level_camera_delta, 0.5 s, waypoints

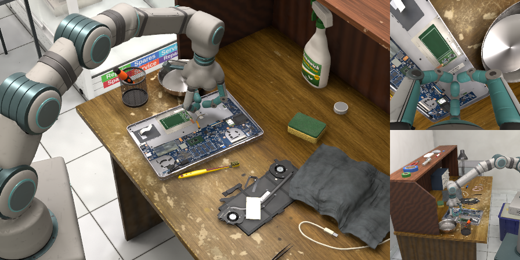R -21 1326 1398, -9 100 1, 60 4 80, 11, tips 0 -15 161, 13 8 161, -13 8 161. Camera 1361, -2 71 70, 100 3 0

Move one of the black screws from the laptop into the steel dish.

R501522500500508500500t500499501i500500500m500500500
